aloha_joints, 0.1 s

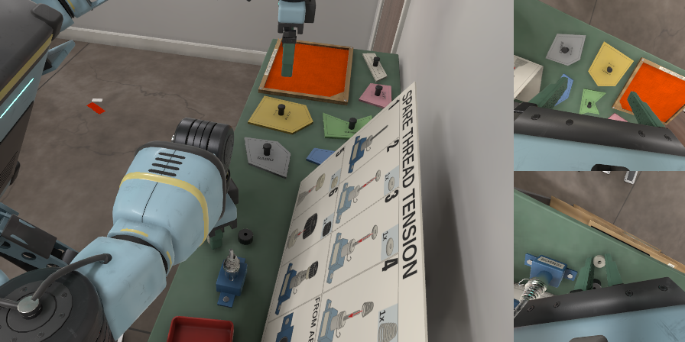R joints 122 22 -95 102 -89 85 -131, 479 -51 15, 1 1 -100, -50 86 1, 21. L joints 145 39 -105 75 108 -96 34, 594 295 180, 0 0 -100, 0 100 0, 110. Torso joints 365. Camera 567 -493 602, -2 72 -69, 100 6 3
[2.533, 0.687, -1.839, 1.305, 1.889, -1.677, 0.589, 1.00, 2.137, 0.383, -1.662, 1.772, -1.552, 1.475, -2.285, 0.19, 0.365]

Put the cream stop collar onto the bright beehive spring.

[2.534, 0.688, -1.838, 1.305, 1.889, -1.677, 0.590, 1.00, 2.149, 0.384, -1.651, 1.773, -1.539, 1.488, -2.285, 0.12, 0.365]
